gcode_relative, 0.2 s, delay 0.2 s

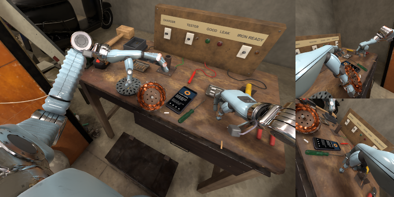R 533 -46 816, 0 0 -100, 86 51 0, 3, tips 18 68 128, 17 104 127, 7 70 82, -9 63 71, -20 60 62. L 485 233 891, -27 -55 -79, -77 62 -17, 108, tips 16 -9 119, 25 -170 118, 7 -170 118, -12 -171 113, -28 -167 91. Camera 156 39 1223, 56 32 -76, 50 -87 0

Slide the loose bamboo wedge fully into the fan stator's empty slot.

T1 G91 G1 X1.3 Y-5.2 Z-0.9 A-0.2 B-0.3 C-8.2 S0.0
T2 G91 G1 X2.0 Y-8.0 Z-11.5 A3.5 B3.1 C-3.3 S108.0
